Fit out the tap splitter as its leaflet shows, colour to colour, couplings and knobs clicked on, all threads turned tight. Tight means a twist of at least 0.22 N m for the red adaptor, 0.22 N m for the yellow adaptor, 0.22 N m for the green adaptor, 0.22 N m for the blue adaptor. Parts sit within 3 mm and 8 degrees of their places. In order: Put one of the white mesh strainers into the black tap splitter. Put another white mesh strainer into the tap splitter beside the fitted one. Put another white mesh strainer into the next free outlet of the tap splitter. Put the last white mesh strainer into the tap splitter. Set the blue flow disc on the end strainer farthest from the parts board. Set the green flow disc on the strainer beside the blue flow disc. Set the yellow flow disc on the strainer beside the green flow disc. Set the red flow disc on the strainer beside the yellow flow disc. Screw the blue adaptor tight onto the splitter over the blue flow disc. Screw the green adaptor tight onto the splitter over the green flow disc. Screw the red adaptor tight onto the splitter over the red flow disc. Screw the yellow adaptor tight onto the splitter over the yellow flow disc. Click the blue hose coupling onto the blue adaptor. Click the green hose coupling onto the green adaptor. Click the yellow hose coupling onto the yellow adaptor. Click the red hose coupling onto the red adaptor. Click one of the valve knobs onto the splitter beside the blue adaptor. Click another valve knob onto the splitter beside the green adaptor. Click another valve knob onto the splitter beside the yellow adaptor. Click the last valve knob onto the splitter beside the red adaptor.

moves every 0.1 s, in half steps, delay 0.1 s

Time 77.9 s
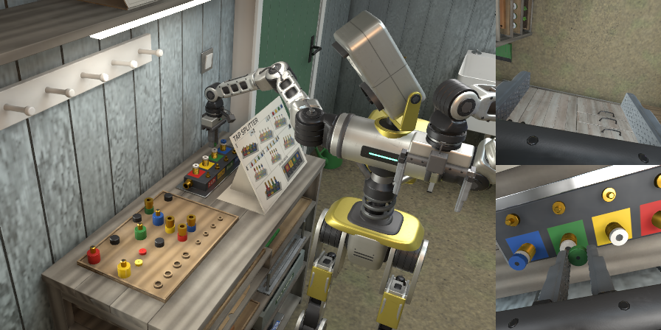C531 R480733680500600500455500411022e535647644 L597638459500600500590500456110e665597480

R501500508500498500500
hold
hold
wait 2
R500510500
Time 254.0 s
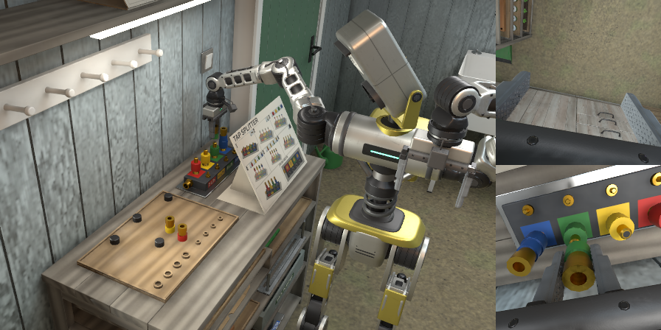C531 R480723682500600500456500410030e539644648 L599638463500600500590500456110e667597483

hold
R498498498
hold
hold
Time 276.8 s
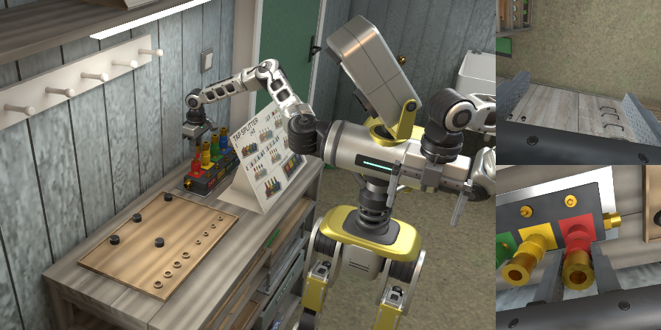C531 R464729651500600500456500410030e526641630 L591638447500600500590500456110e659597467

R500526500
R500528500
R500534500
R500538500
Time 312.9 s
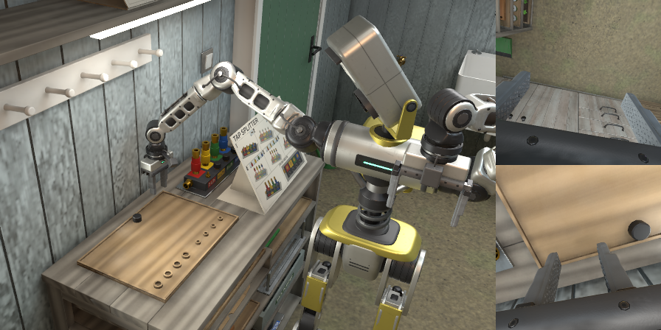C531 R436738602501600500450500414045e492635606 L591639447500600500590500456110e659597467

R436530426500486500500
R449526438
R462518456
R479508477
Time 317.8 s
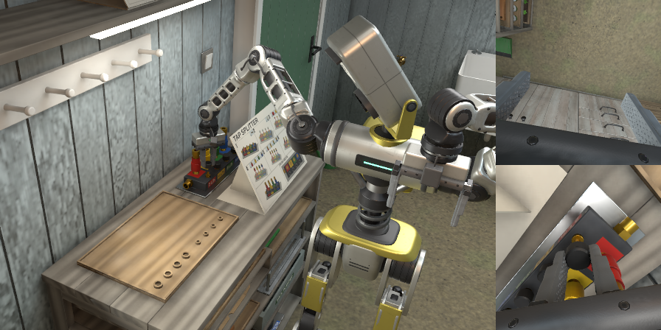C531 R476735645500600500412500452027e519626623 L591638447500600500590500456110e659597467

R500516500
R500530500
R500530500
R502524500
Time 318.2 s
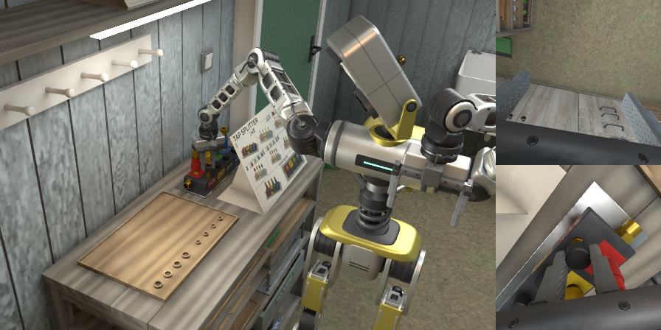C531 R476740645500600500412500452027e518629623 L591638447500600500590500456110e659597467

R500522500
R500522500
R500524500
R500524500
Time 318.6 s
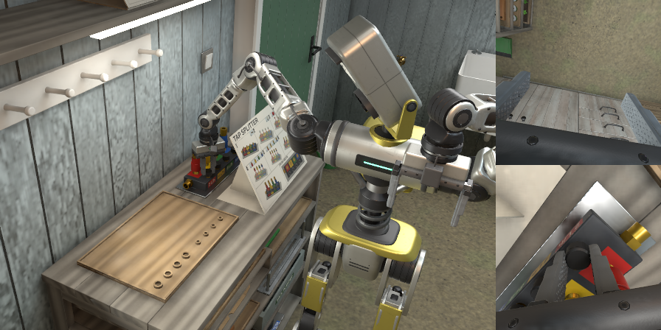C531 R476744645500600500412500452027e516632624 L591639447500600500590500456110e659597467

R500534498
R498542498
R498542498
hold
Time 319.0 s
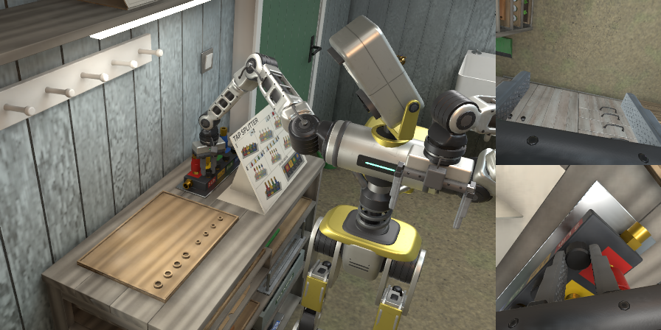C531 R476744645499600501412500453027e516634624 L592639446499600500590501456110e659597467

R498542498498500498500
hold
R498540498
R498530498
R500518498
R500504498
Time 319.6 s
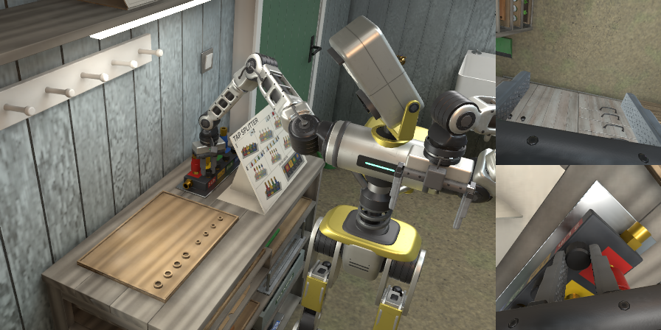C531 R476744645499600501412500453027e516633624 L592639446499600500590501456110e659597467

R500494500
R500492500
hold
hold
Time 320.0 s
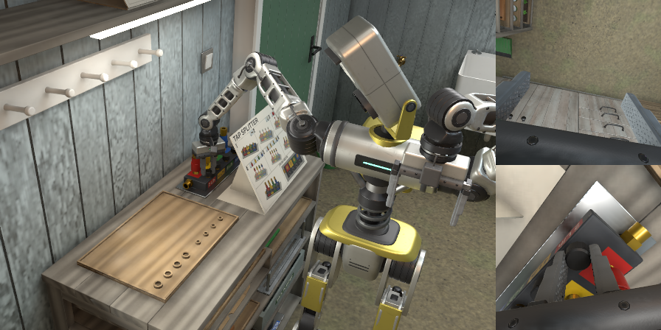C531 R476744645500600500412500453027e517632624 L591638447500600500590500456110e659597467

hold
R500496500500500500514
R500498500
R500502498
hold
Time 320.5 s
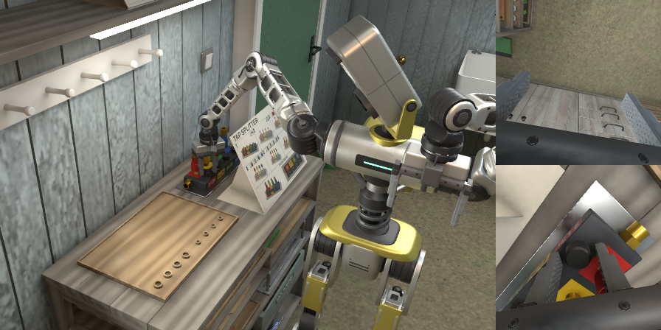C531 R476744645499600500412499453041e517632624 L591638447500600500590500456110e659597467

hold
hold
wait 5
R502502500
hold
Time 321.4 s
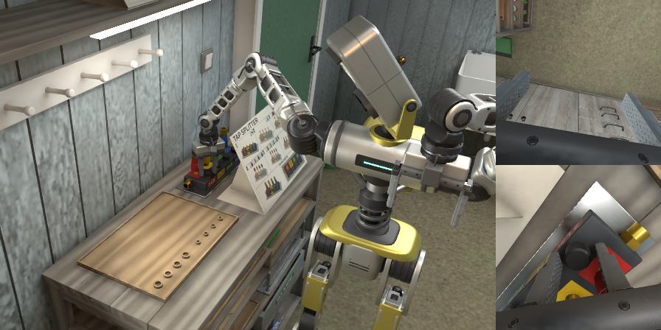C531 R476744645500600500412500453041e516633624 L591638447500600500590500456110e659597467

hold
hold
R500476500
R500450500
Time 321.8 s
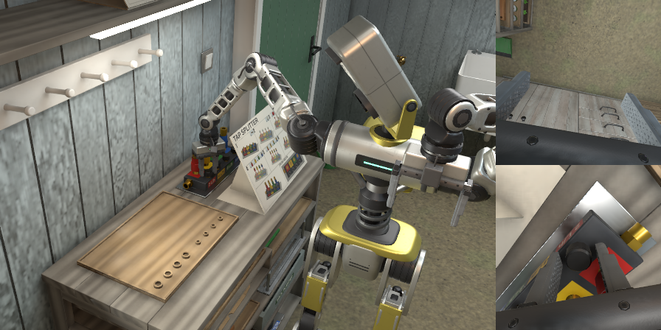C531 R476744644500600500412500453041e516633624 L591638447500600500590500456110e659597467

R502424500
R500406498500500500529
R500396500
R500400500e532444477
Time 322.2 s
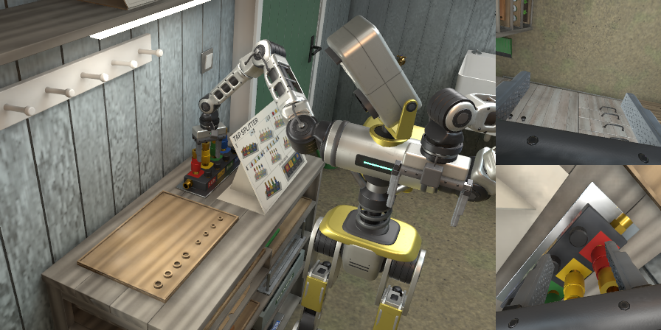C531 R476726644500600501412500453070e522622622 L591638447500600500590500456110e659597467

R500418500e509448467
R498442500e488454462
R498470500e486474474
hold
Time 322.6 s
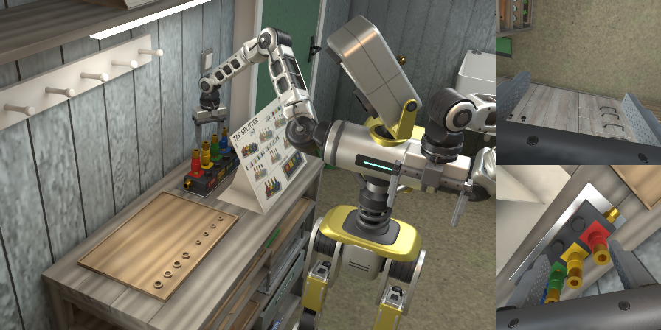C531 R476710644500600501412500453070e525610615 L591638447500600500590500456110e659597467

hold
hold
R500500500
hold
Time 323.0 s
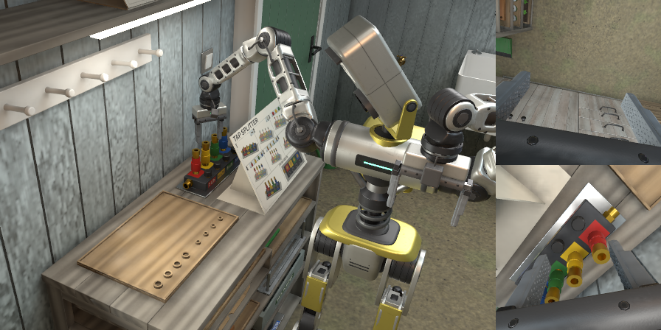C531 R476709644500600500412500453070e524609614 L591638447500600500590500456110e659597467

hold
hold
hold
hold
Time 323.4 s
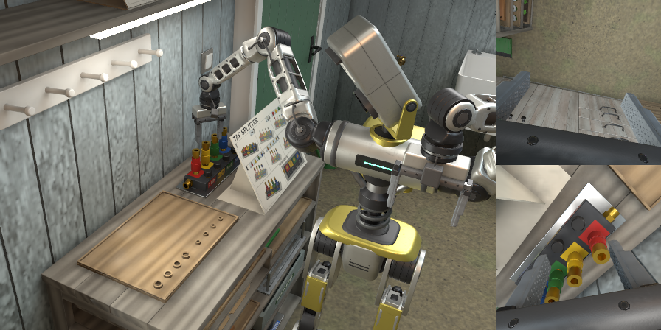C531 R476709644500600500412500453070e524609614 L591638447500600500590500456110e659597467

hold
hold
hold
hold
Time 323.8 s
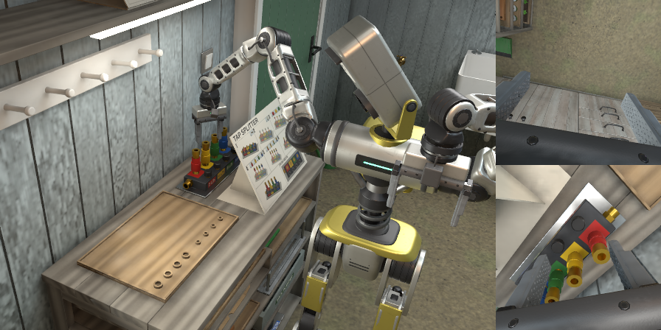C531 R476709644500600500412500453070e524609614 L591638447500600500590500456110e659597467

done
